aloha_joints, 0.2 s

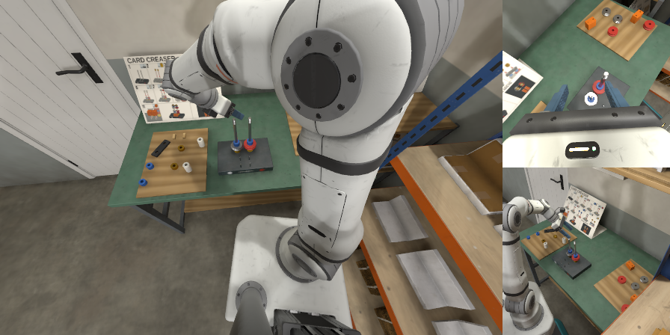R joints -51 12 109 -45 65 -70, 463 266 251, 51 -39 -77, -61 -79 0, 70. Torso joints 449. Base. Camera -8 156 646, 53 5 -85, 9 -100 0
[-0.883, 0.213, 1.906, -0.782, 1.141, -1.224, 0.64, 0.449, 0.000, 0.000, 0.000]

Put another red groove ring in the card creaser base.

[-0.833, 0.207, 1.879, -0.789, 1.135, -1.291, 0.64, 0.449, 0.000, 0.000, 0.000]
